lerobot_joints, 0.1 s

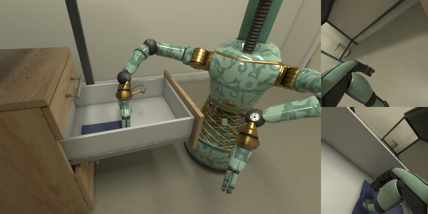R joints 132 75 26 89 -48 -34 -47, 422 -342 352, 6 4 -100, 85 53 7, 30, tips 13 18 104, 18 60 105, 4 61 105. L joints 110 22 55 110 56 59 -77, 435 64 346, 0 0 -100, -100 0 0, 81, tips 13 10 103, 18 -89 104, 3 -89 105. Torso joints 130. Camera 804 -10 820, -73 -36 -59, -47 88 4
{"right_j1.pos": 132.1, "right_j2.pos": 75.4, "right_j3.pos": 26.4, "right_j4.pos": 88.5, "right_j5.pos": -47.6, "right_j6.pos": -33.8, "right_j7.pos": -47.5, "right_grip.pos": 37, "right_thumb_x.pos": 12.7, "right_thumb_y.pos": 17.8, "right_thumb_z.pos": 104.2, "right_index_x.pos": 17.7, "right_index_y.pos": 60.4, "right_index_z.pos": 105.0, "right_middle_x.pos": 3.6, "right_middle_y.pos": 60.8, "right_middle_z.pos": 105.0, "left_j1.pos": 109.9, "left_j2.pos": 21.5, "left_j3.pos": 54.8, "left_j4.pos": 109.8, "left_j5.pos": 56.4, "left_j6.pos": 59.5, "left_j7.pos": -77.0, "left_grip.pos": 100, "left_thumb_x.pos": 12.7, "left_thumb_y.pos": 10.3, "left_thumb_z.pos": 103.3, "left_index_x.pos": 17.8, "left_index_y.pos": -89.0, "left_index_z.pos": 104.3, "left_middle_x.pos": 3.5, "left_middle_y.pos": -89.5, "left_middle_z.pos": 105.3, "t1.pos": 130.2}

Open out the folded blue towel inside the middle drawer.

{"right_j1.pos": 122.8, "right_j2.pos": 72.3, "right_j3.pos": 33.5, "right_j4.pos": 81.7, "right_j5.pos": -38.4, "right_j6.pos": -39.8, "right_j7.pos": -61.7, "right_grip.pos": 37, "right_thumb_x.pos": 12.7, "right_thumb_y.pos": 17.5, "right_thumb_z.pos": 104.5, "right_index_x.pos": 18.2, "right_index_y.pos": 61.0, "right_index_z.pos": 105.4, "right_middle_x.pos": 3.5, "right_middle_y.pos": 61.1, "right_middle_z.pos": 104.7, "left_j1.pos": 109.9, "left_j2.pos": 21.5, "left_j3.pos": 54.8, "left_j4.pos": 109.8, "left_j5.pos": 56.4, "left_j6.pos": 59.5, "left_j7.pos": -77.0, "left_grip.pos": 100, "left_thumb_x.pos": 12.7, "left_thumb_y.pos": 10.3, "left_thumb_z.pos": 103.3, "left_index_x.pos": 17.8, "left_index_y.pos": -89.0, "left_index_z.pos": 104.3, "left_middle_x.pos": 3.5, "left_middle_y.pos": -89.5, "left_middle_z.pos": 105.3, "t1.pos": 130.2}
